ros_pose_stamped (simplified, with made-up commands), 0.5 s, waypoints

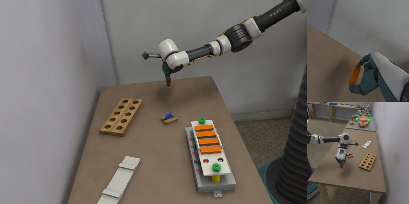R 297 -699 84, 0 0 -100, -83 -55 0, 39, tips 15 10 124, 15 84 125, 6 45 63, -10 43 56, -22 42 51. Base. Camera 1154 -41 667, -62 -56 -55, -62 78 -10
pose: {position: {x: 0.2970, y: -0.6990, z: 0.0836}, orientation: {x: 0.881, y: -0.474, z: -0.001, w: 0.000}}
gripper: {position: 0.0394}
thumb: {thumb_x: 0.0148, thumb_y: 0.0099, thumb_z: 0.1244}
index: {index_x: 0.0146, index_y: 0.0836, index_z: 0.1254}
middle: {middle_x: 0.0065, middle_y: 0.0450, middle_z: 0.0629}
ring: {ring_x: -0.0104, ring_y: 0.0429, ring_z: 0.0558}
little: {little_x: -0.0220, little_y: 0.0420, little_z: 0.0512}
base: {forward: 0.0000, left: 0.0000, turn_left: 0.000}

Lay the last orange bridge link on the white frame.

pose: {position: {x: 0.4238, y: -0.6626, z: 0.1031}, orientation: {x: 0.982, y: -0.188, z: 0.001, w: 0.000}}
gripper: {position: 0.0246}
thumb: {thumb_x: 0.0157, thumb_y: 0.0283, thumb_z: 0.1224}
index: {index_x: 0.0159, index_y: 0.0660, index_z: 0.1235}
middle: {middle_x: 0.0065, middle_y: 0.0442, middle_z: 0.0634}
ring: {ring_x: -0.0106, ring_y: 0.0432, ring_z: 0.0555}
little: {little_x: -0.0214, little_y: 0.0411, little_z: 0.0508}
base: {forward: 0.0001, left: 0.0000, turn_left: 0.000}
